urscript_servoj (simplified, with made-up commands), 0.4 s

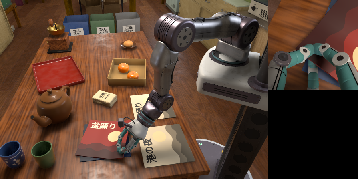R joints -59 73 108 -47 123, 308 413 32, 37 61 -70, 52 -76 -39, 1, tips 0 -4 122, 4 2 123, -12 7 124. Torso joints 632. Camera 51 795 636, 38 -71 -60, -89 -46 -1
servoj([-1.0291, 1.2728, 1.8925, -0.8156, 2.1533])
rq_move(252)
set_thumb([0.000, -0.004, 0.122])
set_index([0.004, 0.002, 0.123])
set_middle([-0.012, 0.007, 0.124])
set_torso([0.632])

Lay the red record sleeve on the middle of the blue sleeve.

servoj([-1.0286, 1.2621, 1.8685, -0.7421, 2.1587])
rq_move(243)
set_thumb([0.000, 0.005, 0.116])
set_index([-0.012, -0.007, 0.111])
set_middle([0.005, -0.003, 0.113])
